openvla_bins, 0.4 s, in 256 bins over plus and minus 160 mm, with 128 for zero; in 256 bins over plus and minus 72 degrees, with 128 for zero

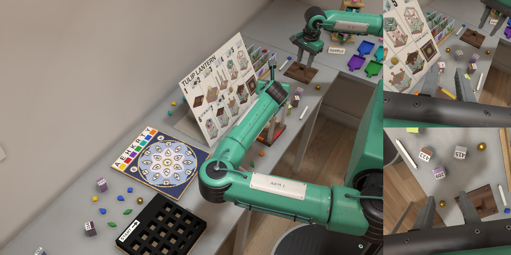R 476 -276 1620, 1 69 72, -63 -55 54, 40. L 297 -162 1426, 16 -27 95, 98 14 -13, 27. Base. Camera 1176, -1 -68 -73

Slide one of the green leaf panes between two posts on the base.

128 128 128 128 128 128 93 128 128 128 128 128 128 63 121 33 146
